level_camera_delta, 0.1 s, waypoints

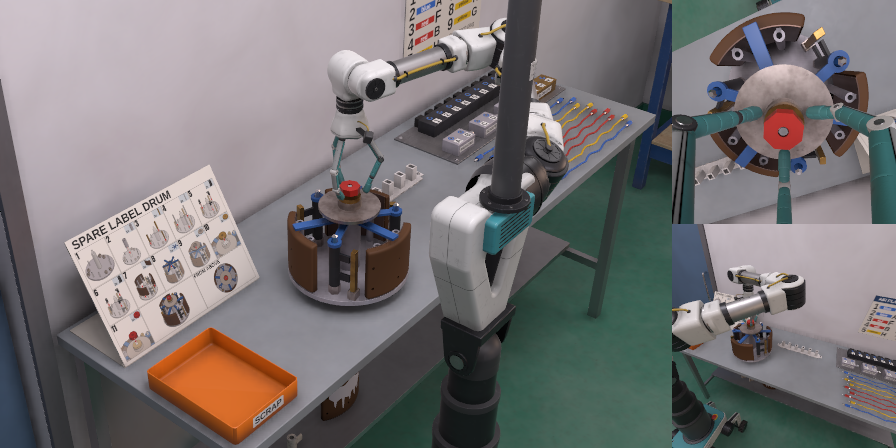R 41 1206 1933, 2 100 -1, -100 2 2, 59, tips 0 -36 200, 31 18 199, -31 18 200. Base. Camera 1463, 0 56 83, 100 -1 0

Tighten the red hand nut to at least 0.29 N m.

R500500500499452500501t500500500i500499500m500500500 B500500500
